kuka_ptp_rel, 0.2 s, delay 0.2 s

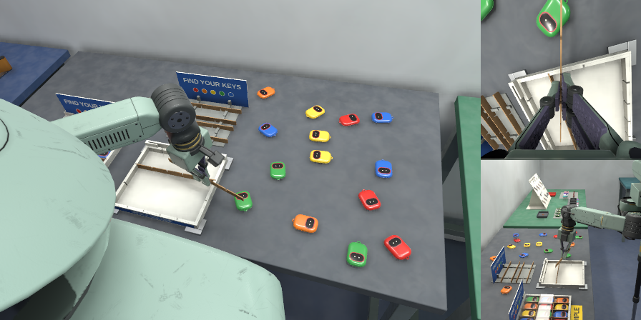R joints -87 103 83 133 81 81 60, 586 106 64, 14 -1 -99, -95 29 -13, 1. Torso joints 616. Base. Camera 117 -201 736, 60 26 -75, 30 -95 -9

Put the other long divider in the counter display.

PTP_REL {A1 -5.40, A2 -1.13, A3 0.50, A4 -0.60, A5 0.62, A6 -0.30, A7 0.97}
GRIP(0.0)
